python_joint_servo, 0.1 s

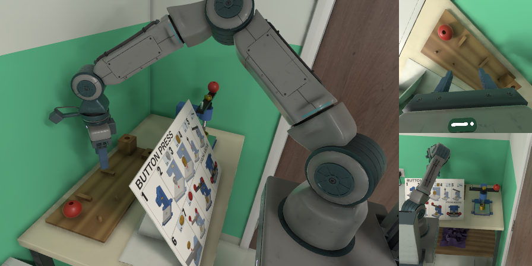R joints 30 51 42 88 -40 57 -21, 632 -35 143, -1 -2 -100, 71 -70 1, 63. Torso joints 593. Base. Camera 256 433 594, 18 -83 -52, -96 -27 11
arm.servo_j([0.521, 0.894, 0.731, 1.544, -0.698, 0.987, -0.364])
arm.gripper.move(0.063)
torso.move(0.593)
base.move(0.000, 0.000, 0.000)

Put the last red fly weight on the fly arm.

arm.servo_j([0.422, 0.962, 0.731, 1.492, -0.740, 0.973, -0.297])
